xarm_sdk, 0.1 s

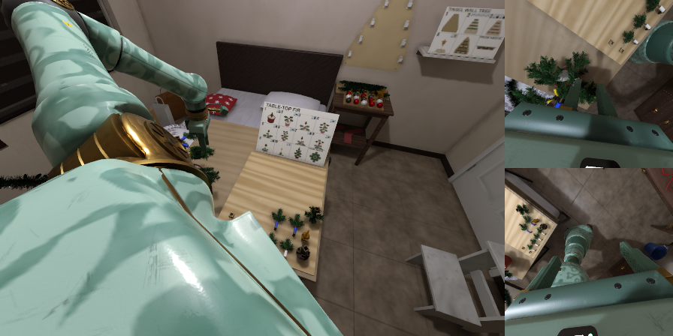R 338 -236 650, 0 0 -100, 0 -100 0, 110. L 203 598 356, -3 -3 -100, -56 -83 5, 28. Base. Head 56 49. Camera 60 65 819, 37 55 -75, 83 -56 0
right.set_servo_cartesian([337.6, -235.6, 649.5, 180.0, 0.2, 0.1])
right.set_gripper_position(850)
left.set_servo_cartesian([202.6, 598.4, 356.3, 177.4, 0.6, -34.3])
left.set_gripper_position(220)
base.move(0.0, 0.0, 0.0)
head.move(56.3, 48.5)

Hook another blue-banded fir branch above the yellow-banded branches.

right.set_servo_cartesian([337.6, -235.4, 649.6, 180.0, 0.2, 0.1])
left.set_servo_cartesian([227.5, 547.4, 331.0, 176.8, 0.6, -23.8])
base.move(-0.1, 0.0, 0.0)
